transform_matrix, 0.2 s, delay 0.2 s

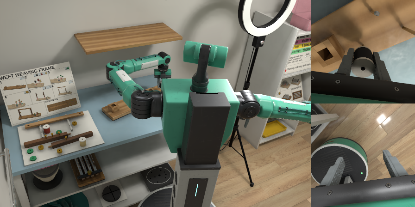R 336 -373 6, 0 0 -100, -16 -99 0, 76. L 659 89 91, 0 -1 -100, 0 -100 1, 35. Base. Camera -1032 308 1151, 81 -9 -58, -7 -100 5
right matrix: 0.987 -0.164 0.003 0.336 -0.164 -0.987 0.000 -0.373 0.003 -0.001 -1.000 0.006; gripper: 0.076
left matrix: 1.000 -0.001 0.001 0.659 -0.001 -1.000 -0.006 0.089 0.001 0.006 -1.000 0.091; gripper: 0.035
base: 0.000 0.000 0.000

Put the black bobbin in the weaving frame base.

right matrix: 0.987 -0.164 0.003 0.336 -0.164 -0.987 0.000 -0.373 0.003 0.000 -1.000 0.006
left matrix: 1.000 -0.001 0.002 0.659 -0.001 -1.000 -0.004 0.089 0.002 0.004 -1.000 0.077; gripper: 0.025
